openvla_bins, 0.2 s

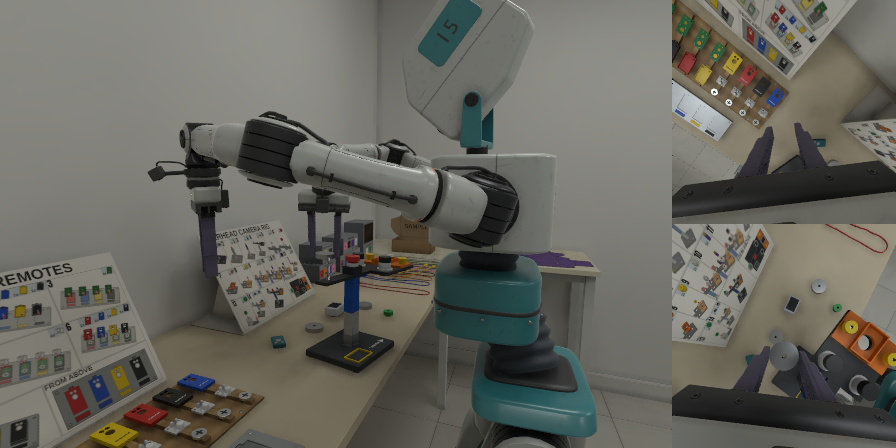R -30 75 1051, 0 95 32, 99 4 -11, 51. L -257 90 806, 3 99 13, -40 -11 91, 39. Base. Camera 429, 0 -99 -12

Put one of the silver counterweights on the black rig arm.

130 117 92 126 112 127 82 101 133 108 127 128 131 78 128 128 128
